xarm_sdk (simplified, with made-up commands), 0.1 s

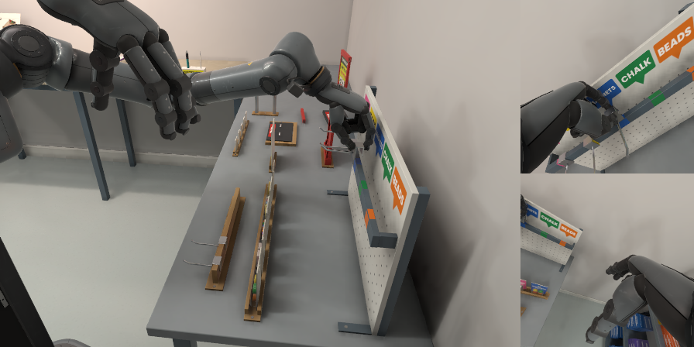R 540 22 486, 0 0 -100, 100 0 0, 96, tips 17 -13 122, 29 106 123, 6 107 125, -18 107 121. L 724 433 288, 17 3 -99, -95 -27 -17, 0, tips 28 -48 119, 26 -78 125, 6 -35 77, -12 -33 68. Base. Camera 809 -277 638, -32 78 -53, 92 39 1
right.set_servo_cartesian([539.7, 22.3, 486.2, -179.9, 0.0, 90.0])
right.set_gripper_position(850)
right.move_thumb(16.8, -12.7, 121.9)
right.move_index(29.1, 106.0, 123.5)
right.move_middle(5.6, 107.0, 124.6)
right.move_ring(-18.0, 106.8, 121.1)
left.set_servo_cartesian([724.3, 433.1, 287.9, -170.2, -1.2, -74.0])
left.set_gripper_position(0)
left.move_thumb(28.2, -48.0, 119.5)
left.move_index(26.3, -77.7, 125.4)
left.move_middle(5.6, -34.7, 76.7)
left.move_ring(-12.4, -33.0, 67.6)
base.move(0.0, 0.0, 0.0)

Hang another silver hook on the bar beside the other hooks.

right.set_servo_cartesian([539.7, 22.5, 486.2, -179.9, 0.0, 90.1])
left.set_servo_cartesian([727.8, 434.7, 279.8, -169.1, -0.4, -75.6])
left.move_thumb(28.4, -50.5, 118.3)
left.move_index(26.5, -74.7, 125.2)
left.move_middle(5.6, -35.3, 76.5)
left.move_ring(-12.9, -33.7, 68.3)
base.move(0.1, 0.0, 0.0)
